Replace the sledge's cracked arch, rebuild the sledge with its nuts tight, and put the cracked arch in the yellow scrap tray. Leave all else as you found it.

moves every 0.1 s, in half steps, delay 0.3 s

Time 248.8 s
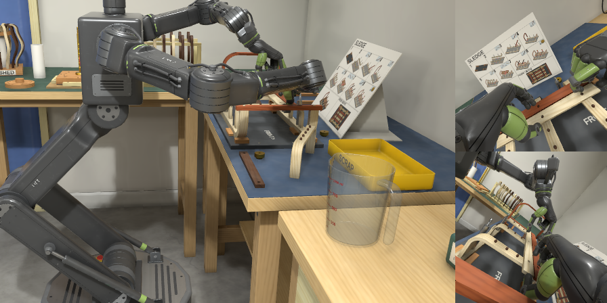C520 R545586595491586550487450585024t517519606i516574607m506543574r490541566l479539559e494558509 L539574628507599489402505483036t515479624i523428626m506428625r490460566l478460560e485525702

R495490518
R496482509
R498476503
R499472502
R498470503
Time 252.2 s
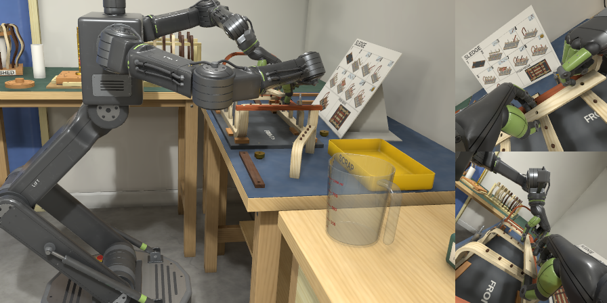C520 R544580599491586550487450585024t517519606i516574607m506543574r490541566l479539559e495556511 L539580629507599489402505482021t515472625i524437626m506436625r490460563l479460557e485527702

R531502487 L498476499514500505500
R536502493 L499478497517500507500r500500497l500499498
R524500497 L498486499512500503500
Lm500508497r500499498l500499498
hold
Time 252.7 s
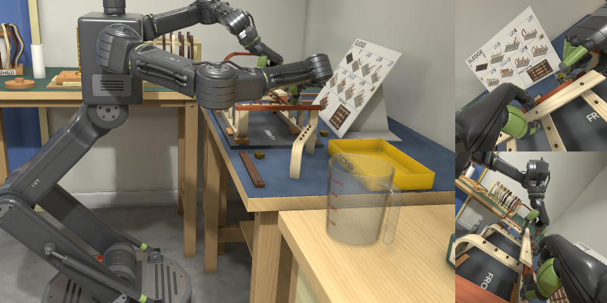C520 R551581596491586550487449585024t517519606i516574607m506543574r490541566l479539559e498556514 L539575629504600498402503482021t515472624i524437626m506436625r490460559l479460554e486523698

L496496502500500500500
Lr499499499l500499499
L498496499500504500500
L500486493500522500500
L503472488499544502500i499510497r500499499l500500499
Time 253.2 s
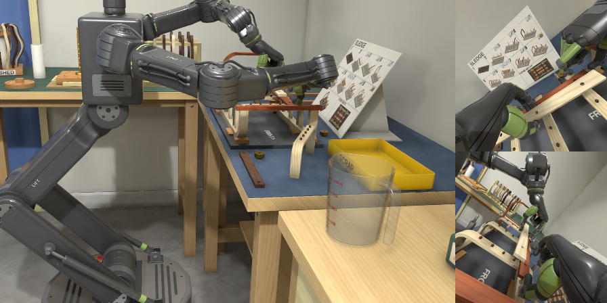C520 R552581596491586550487450585024t517519606i516574607m506543574r490541566l479539559e499556515 L539575629503600501402503482021t515472624i524437626m506436625r490459557l478459552e486522696

L506456495499560502500e482496534
Re503494502 L504446508500570500500
L502438533498570499500
L496438558498564499500
L487442579500554500500
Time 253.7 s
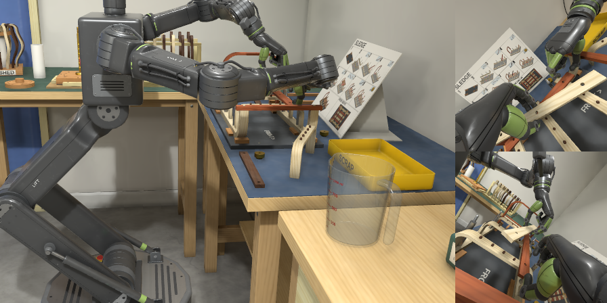C520 R552581596491586550487450585024t517519606i516574607m506543574r490541566l479539559e499556515 L541567627502600500403502524021t515472624i524437626m506436625r490458556l478458551e483522703

L479444590500548500500
L474450598499544502500
L469458605502540501500
L465468607502538501500
L463478610502538501500e453516543
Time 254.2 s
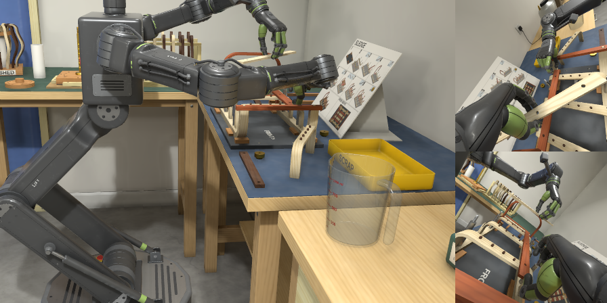C520 R552581596491586550487450585024t517519606i516574607m506543574r490541566l479539559e499556515 L537552648501600498427502568021t515472624i524437626m506436625r490458556l478458551e472526720

L461494609502536501500
L462510608502534501500
L469544595502532501500
L476576585502526501500
L483596574502522501500e467540523
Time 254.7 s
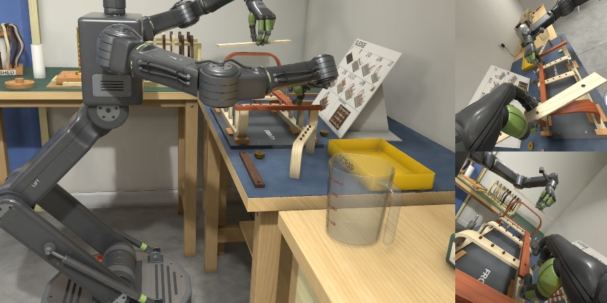C520 R552581596491586550487450585024t517519606i516574607m506543574r490541566l479539559e499556515 L528548678501600498454502589021t515472624i524437626m506436625r490458556l478458551e459532732

L489604565502518501500
L492606558502516501500
L491610555502514501500
L492610548503514499500
L493608542503512499500
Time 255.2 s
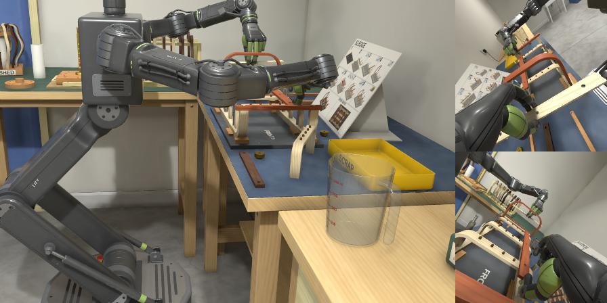C520 R552581596491586550487450585024t517519606i516574607m506543574r490541566l479539559e499556515 L524574698499600499473501596021t515472624i524437626m506436625r490458556l478458551e451544738

L495590525500508500500e496526499
L497570512e498518499
L498548503
L497534501
L498516499
